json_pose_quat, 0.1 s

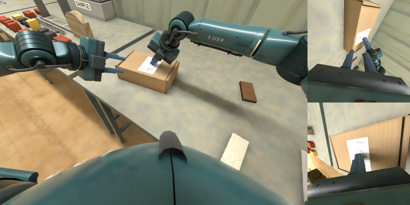R 589 61 942, 34 45 -83, -18 -83 -52, 0. L 456 161 1009, 61 -59 -53, 54 -17 82, 30. Base. Head 6 51. Camera 104 8 1256, 63 7 -78, 11 -99 0
{"right": {"position": [0.589, 0.061, 0.942], "rotation": [0.256, -0.946, 0.134, -0.145], "gripper": 0.000}, "left": {"position": [0.456, 0.161, 1.009], "rotation": [0.466, 0.755, 0.443, 0.133], "gripper": 0.030}, "base": [0.000, 0.000, 0.000], "head": [0.107, 0.891]}

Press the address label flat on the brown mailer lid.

{"right": {"position": [0.590, 0.061, 0.935], "rotation": [0.252, -0.948, 0.134, -0.142]}, "left": {"position": [0.457, 0.161, 1.007], "rotation": [0.465, 0.755, 0.443, 0.132], "gripper": 0.050}, "head": [0.107, 0.890]}
